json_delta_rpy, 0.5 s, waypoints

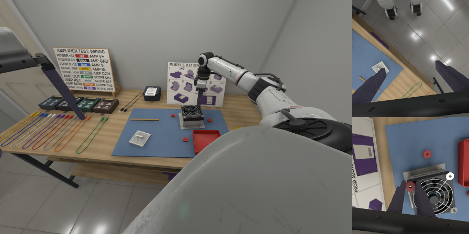R 437 -601 108, 0 0 -100, -45 89 0, 23. L 440 15 363, 0 0 -100, 0 100 0, 128. Base. Head -47 43. Camera 127 -60 549, 50 -53 -68, -73 -69 0

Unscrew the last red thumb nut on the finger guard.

{"right": {"position": {"x": 0.7, "y": 0.6, "z": 0.0}, "rotation": {"roll": 0.1, "pitch": -0.2, "yaw": 63.4}, "grip": 0.00}, "left": {"position": {"x": 0.1, "y": 0.1, "z": -0.1}}}
